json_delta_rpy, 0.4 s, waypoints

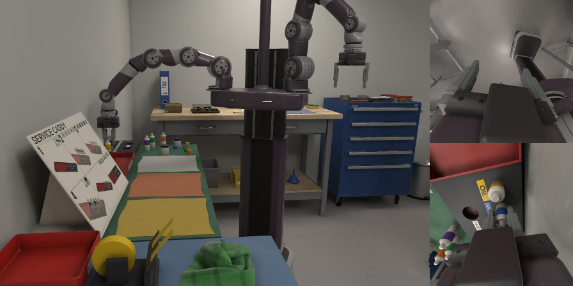R 328 -648 60, 0 0 -100, 46 -89 0, 27. L 202 403 355, 0 1 -100, -1 -100 -1, 94. Base. Camera 1665 391 431, -91 -34 -22, -35 94 1

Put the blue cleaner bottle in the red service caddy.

{"right": {"position": {"x": 0.1, "y": -0.8, "z": -10.6}, "grip": 0.24}, "base": {"forward": 0.0, "left": -0.1, "turn_left": 0.0}}
